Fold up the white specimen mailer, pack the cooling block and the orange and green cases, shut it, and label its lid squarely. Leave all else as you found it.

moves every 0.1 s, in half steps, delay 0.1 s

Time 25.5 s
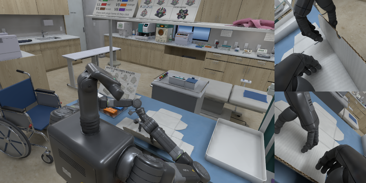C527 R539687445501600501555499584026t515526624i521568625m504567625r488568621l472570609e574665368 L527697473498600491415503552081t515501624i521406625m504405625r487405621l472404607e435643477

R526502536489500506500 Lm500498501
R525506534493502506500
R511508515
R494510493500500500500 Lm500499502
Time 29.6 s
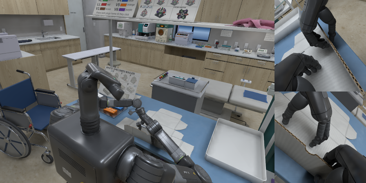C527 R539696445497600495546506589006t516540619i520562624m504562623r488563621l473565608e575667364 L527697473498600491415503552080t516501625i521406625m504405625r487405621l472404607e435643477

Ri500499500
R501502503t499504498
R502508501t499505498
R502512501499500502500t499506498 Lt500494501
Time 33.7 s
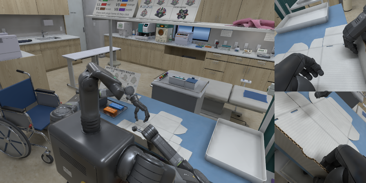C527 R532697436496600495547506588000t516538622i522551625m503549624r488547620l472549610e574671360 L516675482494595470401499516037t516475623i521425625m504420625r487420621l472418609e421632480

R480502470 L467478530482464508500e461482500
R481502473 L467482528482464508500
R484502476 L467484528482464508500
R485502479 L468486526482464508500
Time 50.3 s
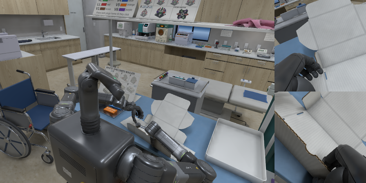C527 R538697445497600496549505587000t516536623i521550625m504547622r489544619l472549610e579660366 L511674481529594483439505421050t515486625i521420625m504421626r488420622l473419610e403628478

hold
hold
hold
hold
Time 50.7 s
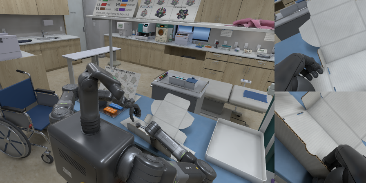C527 R538697445497600496549505587000t516536623i521550625m504547622r489544619l472549610e579660366 L508672481525595481439500421050t515486625i521420625m504421626r488420622l473419610e402625478

hold
L499500502
hold
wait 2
L463500485501508507500
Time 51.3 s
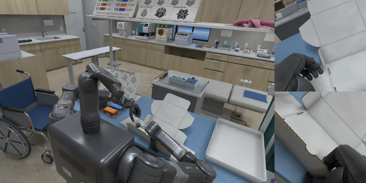C527 R538697445497600496549505587000t516536623i521550625m504547622r489544619l472549610e579660366 L508672481524595481439500421050t515486625i521420625m504421626r488420622l473419610e402625478

Rt502532484m500496498 L428500471503514514500
L405502458503516520500
L410510451499512523500e443482481
L428538454495508524500e467494487
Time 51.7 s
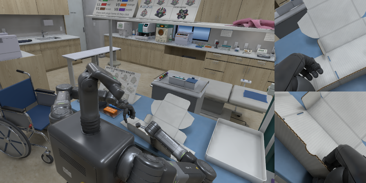C527 R538697445497600496549505587000t516536623i521550625m504547623r489544619l472549610e579660366 L493673474512597481433494426050t515486625i521420625m504421626r488420622l473419610e391623475

L450566458494504521500e483510493
L474592468498500510500e497532497
L495594481505500498500
L514566512510500487500
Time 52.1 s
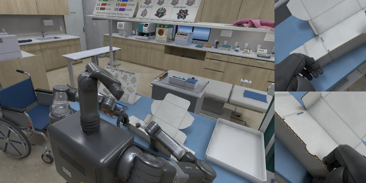C527 R538697445497600496549505587000t516536623i521550625m504547623r489544619l472549610e579660365 L486686468504598479433487427050t515486625i521420625m504421626r488420622l473419610e389625474

L530530544512500481500
L543508565508498480500
L554504560499500482500
L567502544491500484500
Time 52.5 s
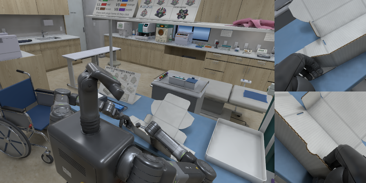C527 R538697445497600496549505587000t516537623i521550625m504547623r489544619l472549610e579660366 L492692476515598485432499427050t515486625i521420625m504421626r488420622l473419610e390631473

L575502522487500484500e550510516
L576502494486500486500i501500500e554512515
L569500467488500487500e551516512
Rt501532484 L555500444491500490500
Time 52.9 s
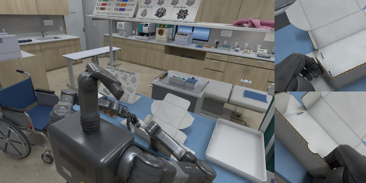C527 R538697445497600496549505587000t516537623i521550625m504547623r489544619l472549610e579660365 L506693479524594477432500427050t515486625i521421625m504421626r488420622l473419610e398633476

L540500432493500491500
L518500423494500493500i500499500
L500500420
L492498445
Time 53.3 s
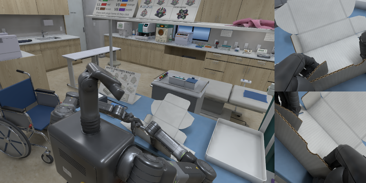C527 R538697445497600496549505587000t516537623i521550625m504547623r489544619l472549610e579660366 L513693466530591472432500427051t515486625i521420625m504421626r488420622l473419610e404638477

hold
hold
L503494503i500502500
L507470525503500503500
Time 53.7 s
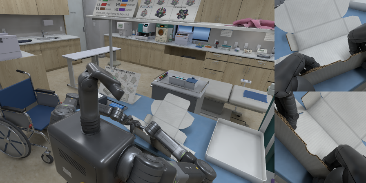C527 R538697445497600496549505587000t516537623i521550625m504547623r489544619l472549610e579660366 L512693461530591472432500427051t515486625i521420625m504420626r488420622l473419610e404640476

L512440550507500505500
L509420568509498506500e504440512
L500418571507496503500
L484420571508492501500
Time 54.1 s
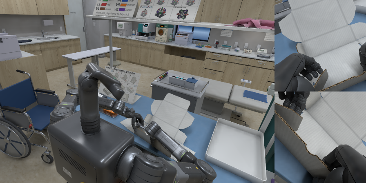C527 R538697445497600496549505587000t516537623i521550625m504547623r489544619l472549610e579660366 L513680473527593477433501426050t515486625i521421625m504420626r488420622l473419610e405630478

L474426565510492497500
L478448543
L491478518503496499500
L499498502500498500500
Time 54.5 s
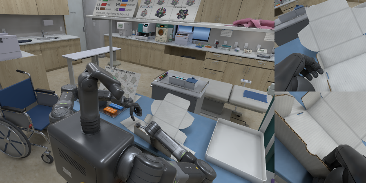C527 R538697445497600496549505587000t516537623i521550625m504547623r489544619l472549610e579660366 L510670482529594482435505424050t515486625i521421625m504420626r488420622l473419610e400626478

L502500501
hold
hold
L466498510497484501500t500495500i500505500m500505500r500505500l500503500
L433496523497468503500t500490499m500503499l500504500
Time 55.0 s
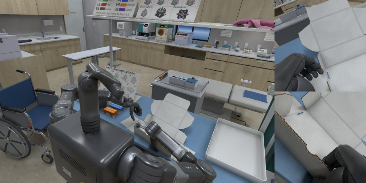C527 R538697445497600496549505587000t516537623i521550625m504547623r489544619l472549610e579660366 L510670482529594482436505423050t515486625i521421625m504420626r488420622l473419610e400626478

L408496530496458505500t500498500i500502500m500502500r500502500l500500499e429490478
L406498529497458503500t500496500i500503500m500502500r500501500l500502500e437488475
L405498533495456502500t500501500i500501500
R497510497 L407500538495458502500l500502500
